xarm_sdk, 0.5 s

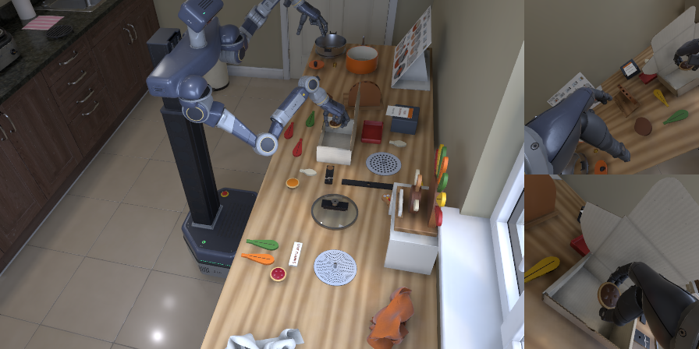R 572 63 125, 0 -1 -100, 99 13 0, 46, tips 15 15 124, 24 76 126, 6 77 125, -10 42 57, -22 41 52. L 414 375 381, 0 0 -100, -100 0 0, 96, tips 15 12 123, 24 -105 124, 6 -106 125, -10 -40 66, -22 -39 60. Base. Camera 732 -1437 1279, -24 68 -69, 96 25 -8
right.set_servo_cartesian([572.4, 63.5, 124.7, -179.8, 0.4, 97.2])
right.set_gripper_position(410)
right.move_thumb(15.1, 15.2, 124.4)
right.move_index(24.0, 76.1, 125.6)
right.move_middle(6.1, 76.8, 125.0)
right.move_ring(-9.6, 42.3, 57.1)
right.move_little(-21.8, 41.2, 51.9)
left.set_servo_cartesian([413.5, 375.0, 380.8, 179.8, -0.1, -90.0])
left.set_gripper_position(850)
left.move_thumb(15.1, 12.3, 123.0)
left.move_index(23.9, -105.4, 124.3)
left.move_middle(5.9, -106.2, 125.3)
left.move_ring(-10.2, -39.7, 66.1)
left.move_little(-21.7, -38.7, 59.9)
base.move(0.0, 0.0, 0.0)

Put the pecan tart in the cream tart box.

right.set_servo_cartesian([583.5, 117.2, 114.3, -179.9, 0.0, 99.3])
right.set_gripper_position(281)
right.move_thumb(15.8, 21.6, 124.1)
right.move_index(23.7, 71.5, 124.4)
right.move_middle(6.1, 75.4, 124.7)
right.move_ring(-9.7, 42.4, 57.1)
right.move_little(-21.2, 40.4, 52.3)
left.set_servo_cartesian([413.4, 374.9, 380.9, 179.8, -0.1, -90.0])
left.move_thumb(15.1, 12.0, 123.1)
left.move_index(23.1, -105.7, 124.2)
left.move_middle(6.0, -106.2, 125.3)
left.move_ring(-10.3, -39.8, 66.1)
left.move_little(-21.1, -38.7, 60.3)
base.move(-0.2, 0.0, 0.0)
